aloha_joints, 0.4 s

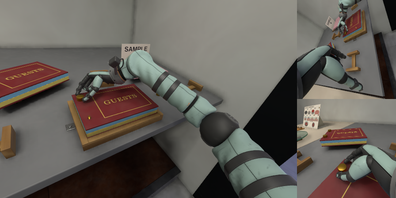R joints 99 43 -46 66 127 -71 45, 686 7 70, -37 65 -66, 87 49 -1, 17, tips 13 19 105, 13 61 106, 6 36 62. L joints 124 111 -61 121 149 -92 35, 450 272 173, 0 0 -100, -77 64 0, 53, tips 13 6 105, 13 -85 105, 5 -36 63. Torso joints 70. Base. Head -22 12. Camera 294 -34 319, 75 -36 -55, -34 -93 15
[2.164, 1.934, -1.059, 2.108, 2.599, -1.605, 0.604, 0.66, 0.013, 0.006, 0.105, 0.013, -0.085, 0.105, 0.005, -0.036, 0.063, 1.735, 0.743, -0.803, 1.152, 2.212, -1.238, 0.787, 0.21, 0.013, 0.019, 0.105, 0.013, 0.061, 0.106, 0.006, 0.036, 0.062, 0.070, 0.000, 0.000, 0.000, -0.381, 0.211]

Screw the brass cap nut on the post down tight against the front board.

[2.164, 1.933, -1.060, 2.108, 2.599, -1.605, 0.604, 0.66, 0.013, 0.006, 0.105, 0.013, -0.085, 0.105, 0.005, -0.037, 0.062, 1.721, 0.731, -0.785, 1.137, 2.232, -1.238, 0.752, 0.20, 0.013, 0.019, 0.104, 0.013, 0.057, 0.106, 0.006, 0.036, 0.061, 0.070, 0.000, 0.000, 0.000, -0.381, 0.211]
